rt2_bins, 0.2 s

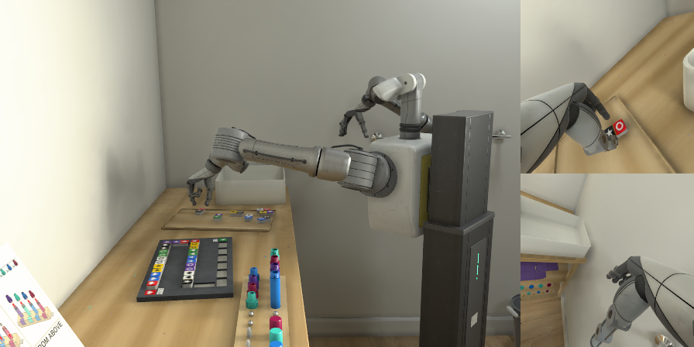R 547 -424 1061, 0 0 -100, 100 0 0, 104, tips 9 -10 133, 25 112 135, 7 113 135, -11 113 131. L 793 249 850, 0 0 -100, -86 -52 0, 20, tips 14 -25 134, 16 -76 136, 7 -47 80, -11 -43 71. Base. Camera -694 1424 1349, 69 -70 -20, -72 -70 -2

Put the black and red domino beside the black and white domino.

0 128 128 128 128 128 128 0 128 128 128 128 128 128 128 128 128 128 128 128 128 129 122 128 128 128 206 128 128 128 128 128 128 128 128 128 128 128 128 128 128 128
